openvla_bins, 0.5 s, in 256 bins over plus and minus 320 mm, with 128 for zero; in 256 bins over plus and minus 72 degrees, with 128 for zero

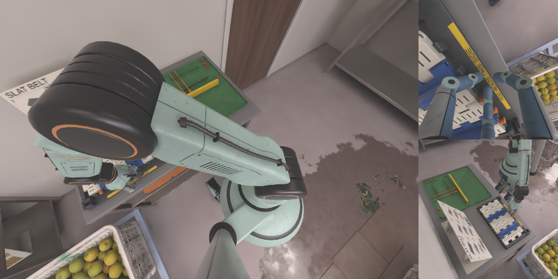R -342 180 617, 0 39 92, -43 83 -35, 22, tips 0 -19 147, 16 10 146, -17 9 147. Base. Head -34 68. Camera 1481, 0 -38 -92

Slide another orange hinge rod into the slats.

128 127 124 128 128 128 40 128 128 128 128 128 128 128 128 128 128 128 128 128 128
